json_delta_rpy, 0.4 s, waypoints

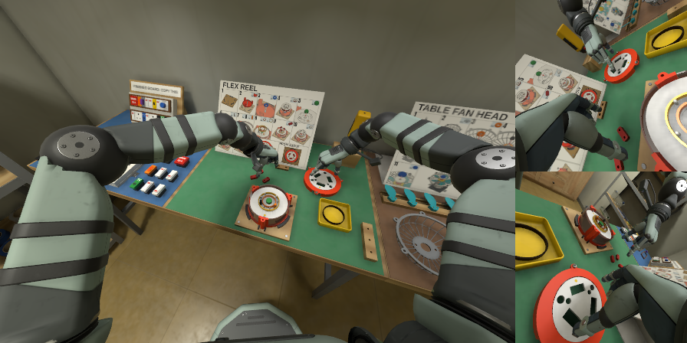R 554 -277 54, 1 1 -100, 2 100 1, 55, tips 13 -7 104, 12 86 105, 5 37 62, -8 34 55. L 557 -66 86, 1 1 -100, -54 84 0, 49, tips 13 2 105, 13 -82 106, 5 -37 62, -8 -34 55. Base. Camera 136 -7 521, 69 -4 -72, -6 -100 0

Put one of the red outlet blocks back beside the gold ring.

{"right": {"position": {"x": -0.3, "y": 0.6, "z": 0.0}, "rotation": {"roll": 0.0, "pitch": -0.2, "yaw": -0.4}, "grip": 0.70, "thumb": {"thumb_x": -0.9, "thumb_y": -0.4, "thumb_z": 0.0}, "index": {"index_x": 0.1, "index_y": -0.8, "index_z": 0.1}, "middle": {"middle_x": 0.0, "middle_y": 0.3, "middle_z": 0.0}, "ring": {"ring_x": 0.0, "ring_y": 0.0, "ring_z": 0.1}}, "left": {"position": {"x": 17.1, "y": -0.7, "z": -41.8}, "rotation": {"roll": -0.3, "pitch": -0.1, "yaw": 1.5}, "grip": 0.41, "thumb": {"thumb_x": 0.1, "thumb_y": -12.6, "thumb_z": -1.5}, "index": {"index_x": 0.1, "index_y": 7.9, "index_z": -0.6}, "middle": {"middle_x": -0.8, "middle_y": 0.0, "middle_z": 0.4}, "ring": {"ring_x": 0.0, "ring_y": -0.2, "ring_z": 0.5}}, "base": {"forward": -0.1, "left": 0.2, "turn_left": 0.1}}
